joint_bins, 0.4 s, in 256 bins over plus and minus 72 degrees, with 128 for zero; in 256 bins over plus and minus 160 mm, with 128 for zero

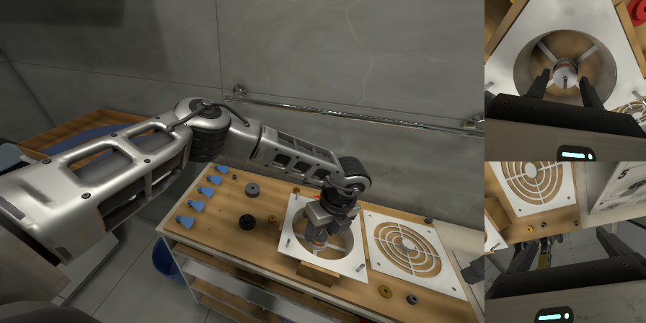R joints 117 77 -122 116 -87 82 -143, 369 -354 970, 0 0 -100, 0 -100 0, 110. L joints 87 -4 -110 72 -87 70 -68, 433 -72 862, 0 0 -100, 59 -81 0, 56. Torso joints 435. Base. Camera 120 30 1318, 73 27 -63, 35 -94 0

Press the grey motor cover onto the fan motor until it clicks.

128 128 128 128 128 128 128 255 138 144 131 145 130 132 125 158 128 128 128 128
